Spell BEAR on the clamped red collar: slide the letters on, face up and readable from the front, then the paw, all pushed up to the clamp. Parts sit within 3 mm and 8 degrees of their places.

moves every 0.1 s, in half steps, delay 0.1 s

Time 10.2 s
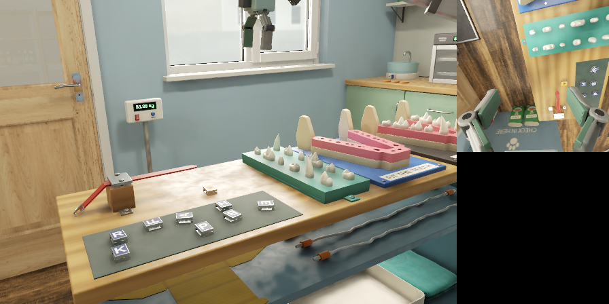C517 R516503472492600504534506406096e542455460

hold
B504500500
B515500500
B530499500
B544499500
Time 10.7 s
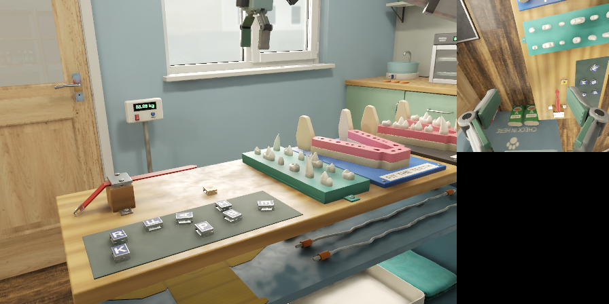C517 R511502470491600504534506406096e537455458

B553499500
B559499500
B561499499
B559499499
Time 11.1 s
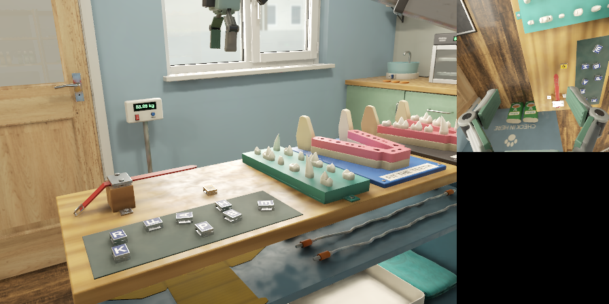C517 R492503460491600504534506406096e521455449

B553499500
B543499500
B529499500
B514500500
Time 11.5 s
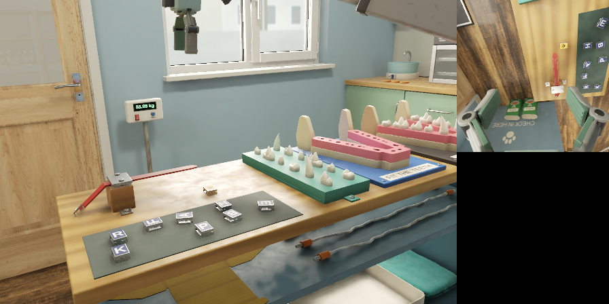C517 R473503450492600504534507406096e501455439

hold
hold
hold
hold
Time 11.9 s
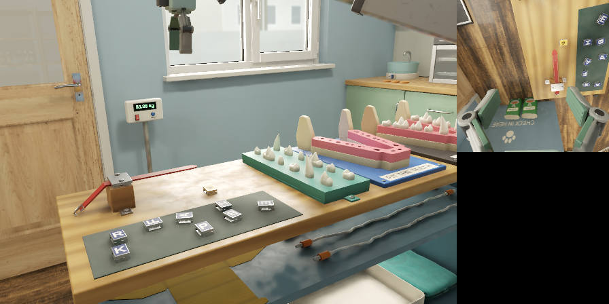C517 R472503449492600504534506406096e498455437

hold
hold
R501502476501504510500
R500504448504508521500
R504508406504512533500
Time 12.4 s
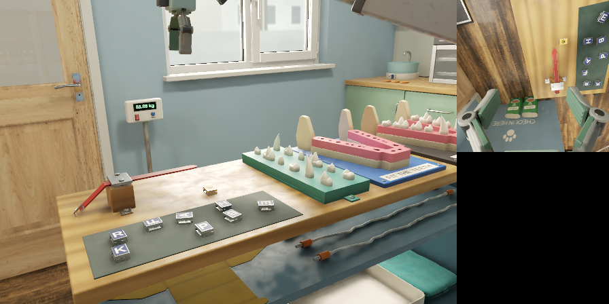C517 R472503447489599504533507406096e499455437

R503512375503516539500
R506520354500518534500
R511526348493520523500
R511528358490518513500
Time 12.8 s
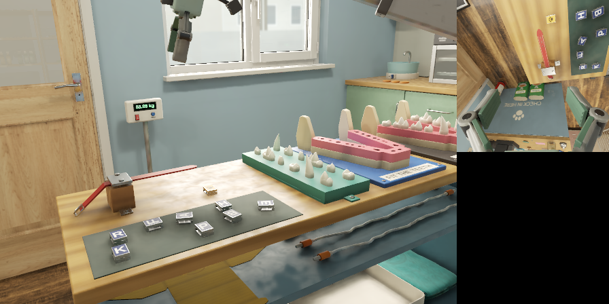C517 R473506423469595507520514403096e513461411

R511528376489516507500
R507522408492512503500
R505516440
R504508470496504500500
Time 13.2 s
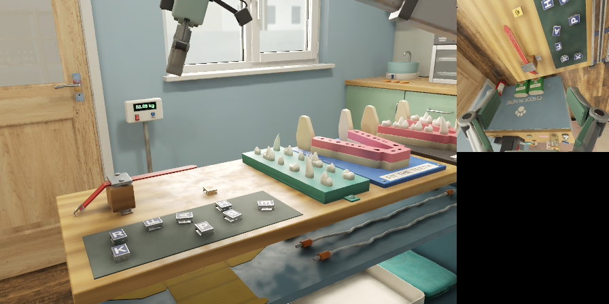C517 R475510406466594506512510401096e516465398

R501504488
hold
hold
R500500500
hold
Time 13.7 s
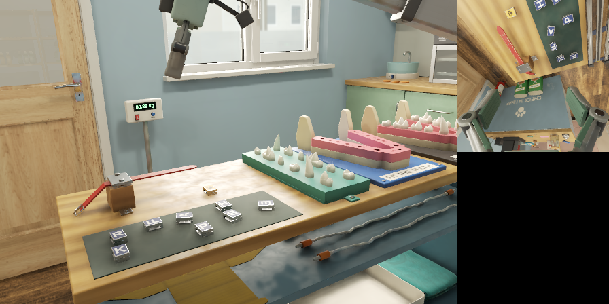C517 R475510404467594505511509401096e517466395

hold
R513520496498492500460
R527546491498482500460
R548580486496470500460
R562606484494462499500
R573624481492456497460
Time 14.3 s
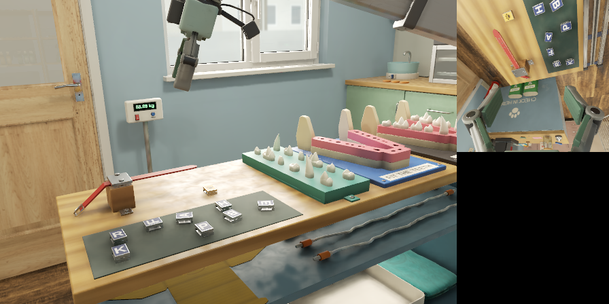C517 R479517402467594501519508402082e521471396

R575630479492452497477
R575632477492452497500
R571630479494454497500
R561620479494462497500
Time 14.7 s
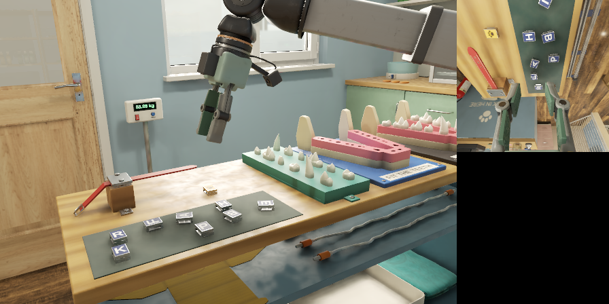C517 R491539399469594488545503411036e532491399

R547604482496470498500
R526578487498480498500
R511552491
R500528496
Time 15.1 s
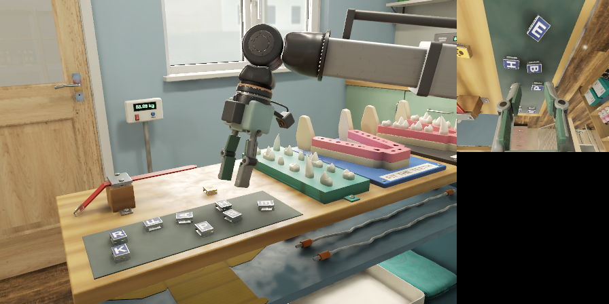C517 R500558396474594480562500421036e539507400

hold
hold
hold
R497516496
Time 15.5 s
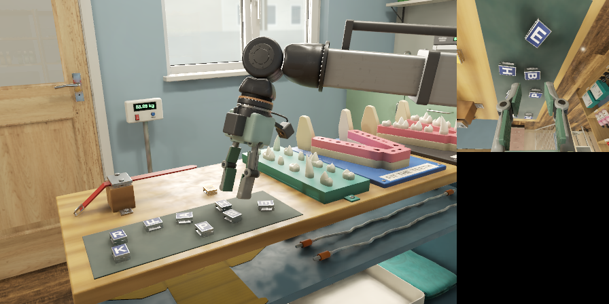C517 R500561395474595480563500422036e538510399

R493532493
R491546491
R489546491
R491538491
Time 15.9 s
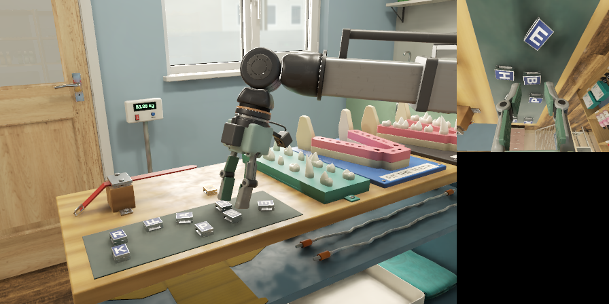C517 R499566394474595480563500422036e538514399

R493526493
R497516496
R498508498
hold
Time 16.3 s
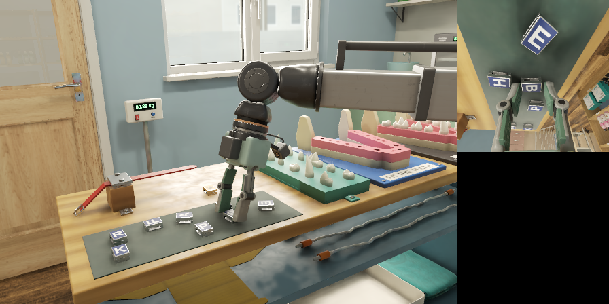C517 R498571393474595480563500422036e536519398

hold
R500500500498500500464
hold
hold
hold
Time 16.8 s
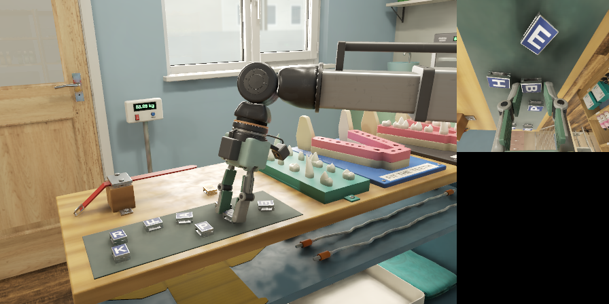C517 R498571393475594479563500422029e536519398

hold
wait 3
R501472504502498500500
R501448508508490503500
R497442524525466509500
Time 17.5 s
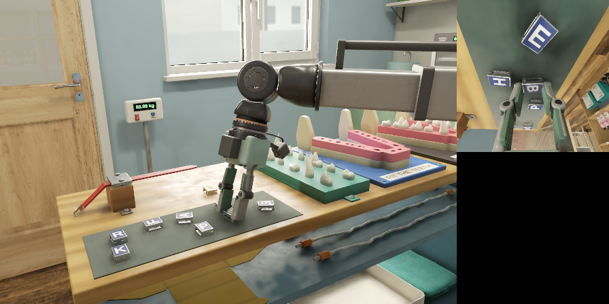C517 R498568393475595480564501423029e536515398

R491458539542440515500
R488476551554420517500
R487486557561412514500
R487488557562408504500
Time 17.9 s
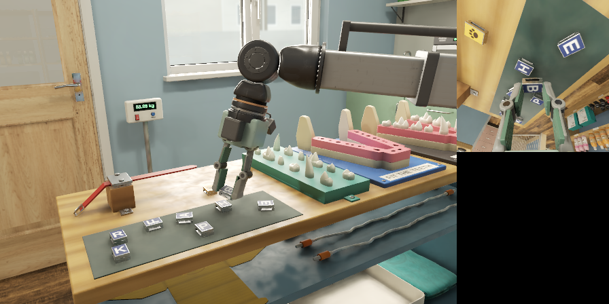C517 R497562400472596493585522452029e537511397

R487490557561408495500
R487492557559408483500
R489494557556408475500
R489494557553408464500
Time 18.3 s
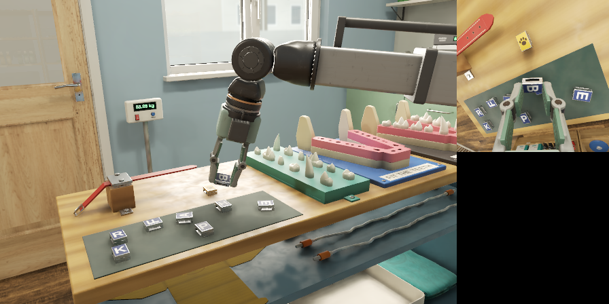C517 R494560410474596512596525512029e534509396

R489494555546408457500
R489494555536408450500
R489496553527408445500
R489496553517408442500
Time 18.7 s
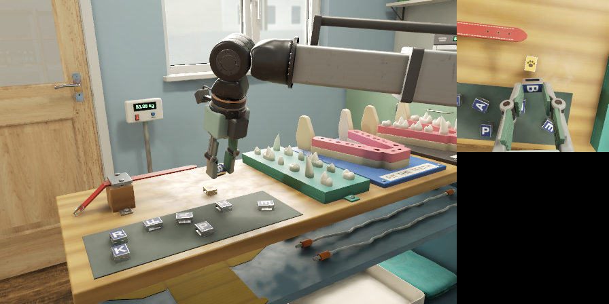C517 R493559419487596526576492564029e525508397

R489498553508408438500
R489498553497408439500
R489500553487408440500
R489500553477408443500
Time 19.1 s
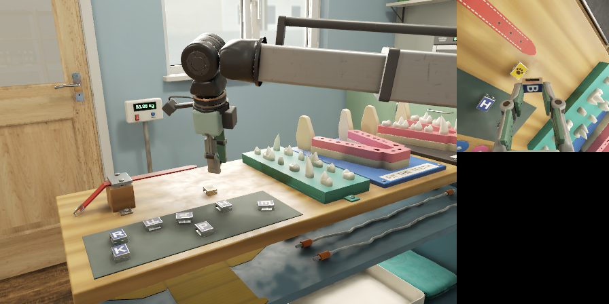C517 R491559429509596528517471594029e509507407

R490502551468410446500
R484502544465418453500
R480502532466430462500
R474504515477452475500
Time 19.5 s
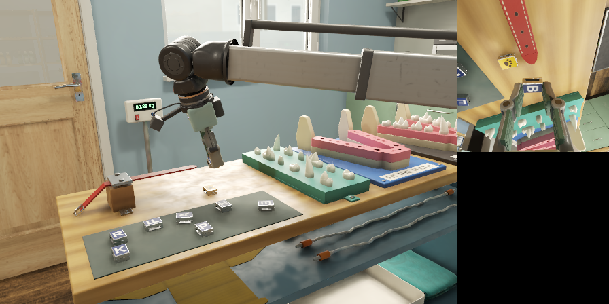C517 R489559437524595519469489594029e500507416

R472504501488474486500
R479504493495490495500
hold
hold
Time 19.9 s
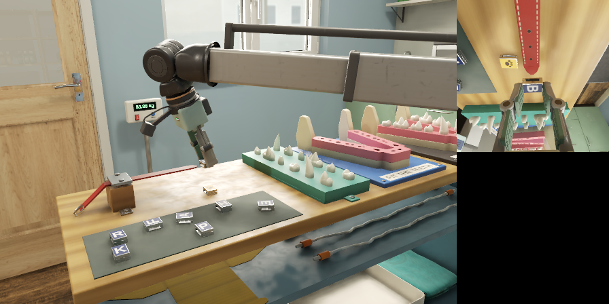C517 R484560437529594516453500588029e491508420

hold
R491500495500500500500
R479500489
R470500484
R466500482
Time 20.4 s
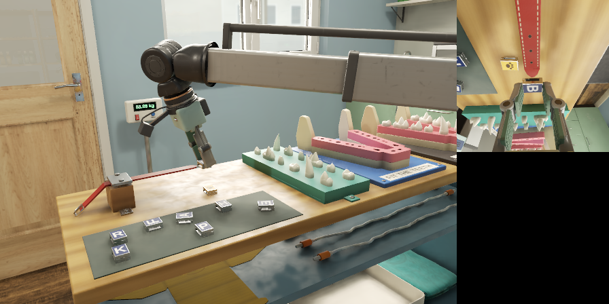C517 R482560436529594516453500588029e489508419

R462500479
R457500477
R443500471
R432500463
